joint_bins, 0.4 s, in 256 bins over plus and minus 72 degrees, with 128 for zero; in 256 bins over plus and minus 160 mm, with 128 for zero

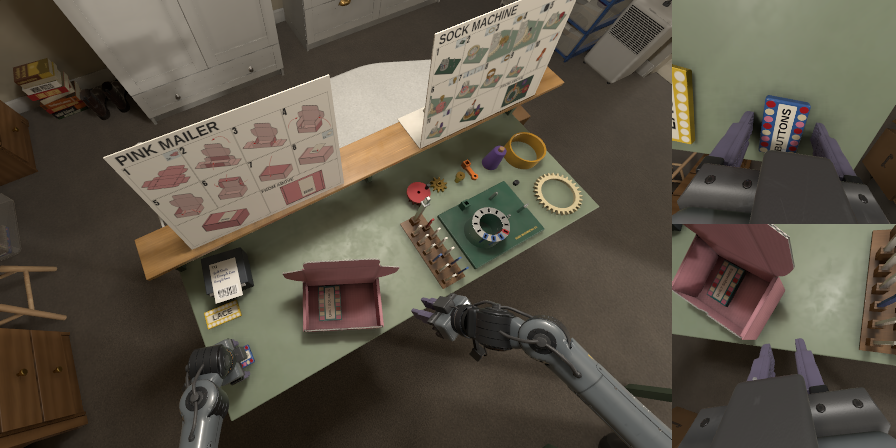R joints -17 52 -23 114 -40 -26 46, 310 -221 135, 28 43 -86, 70 -70 -13, 30. L joints -36 -6 8 105 1 -68 -73, 185 270 16, 0 0 -100, -88 -47 0, 76. Torso joints 716. Base. Head 0 68. Camera 217 0 944, 37 0 -93, 0 -100 0

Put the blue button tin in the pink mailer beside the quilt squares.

128 128 128 128 128 128 128 81 128 128 128 128 128 128 128 123 128 128 128 128 128 128
